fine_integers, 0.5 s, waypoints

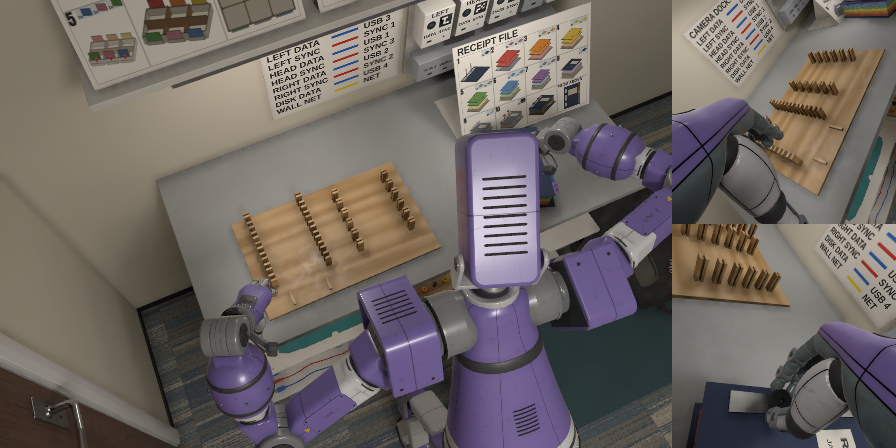R 480 -278 88, 0 0 -100, 67 74 0, 17, tips 16 31 124, 24 61 126, 6 64 125, -10 43 56. L 240 421 255, 0 0 -100, -86 50 0, 96, tips 15 12 123, 21 -106 124, 4 -106 125, -13 -107 122. Base. Camera -198 367 1432, 45 -12 -89, -32 -95 -4
47975,-27778,8767,-11305,-29255,-47,1681,1611,3074,12425,2397,6144,12572,573,6367,12512,-1018,4291,5557,24002,42071,25501,15622,-27240,15,9600,1506,1203,12307,2109,-10572,12421,397,-10624,12529,-1254,-10690,12154,0,0,0

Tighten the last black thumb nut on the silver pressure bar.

48087,-27911,8667,3301,-31283,26,3017,1511,2426,12425,2344,7053,12524,572,6954,12503,-1017,4080,6122,24019,42048,25501,15621,-27238,10,9600,1502,1199,12308,2111,-10567,12423,397,-10621,12530,-1255,-10690,12154,-4,-1,0
